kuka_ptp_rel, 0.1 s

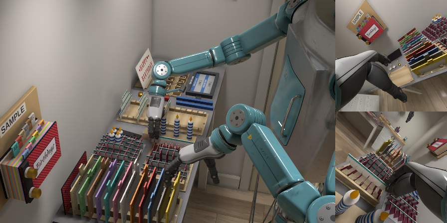R joints 38 30 -41 64 89 -63 -75, 489 -184 80, 3 15 -99, 22 96 15, 0, tips 14 40 124, 23 53 125, 6 53 125. L joints 40 59 -48 139 35 -89 64, 390 230 267, 0 0 -100, -100 0 0, 96, tips 15 12 123, 21 -106 124, 4 -106 125. Torso joints 436. Base. Camera 480 1007 1016, -2 -82 -57, -100 0 3

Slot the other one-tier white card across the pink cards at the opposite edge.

R: PTP_REL {A1 -0.08, A2 -0.12, A3 0.03, A4 -0.23, A5 -0.03, A6 0.18, A7 -0.13}
